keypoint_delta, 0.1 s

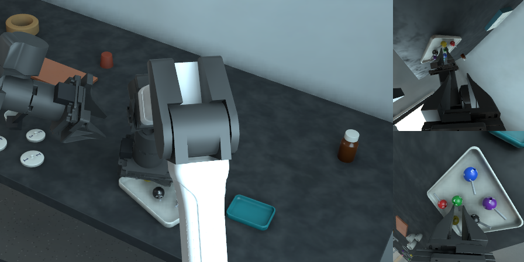R 13 832 917, -6 92 38, -3 38 -92, 18. L -114 711 910, 88 40 25, -4 -47 88, 38. Camera 852, 5 61 79, 100 -8 0

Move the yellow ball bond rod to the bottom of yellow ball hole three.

R500500500500501496500498504 L500500500
